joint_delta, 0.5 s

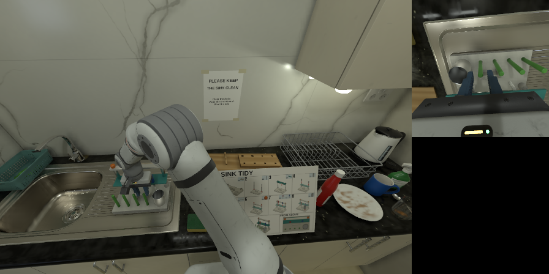R joints -46 36 100 0 44 46, 446 395 1001, 0 0 -100, 0 100 0, 29. Torso joints 589. Base. Camera 10 143 1634, 79 -6 -61, -8 -100 0

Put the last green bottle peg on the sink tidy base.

R430392510443569609563 B500500500
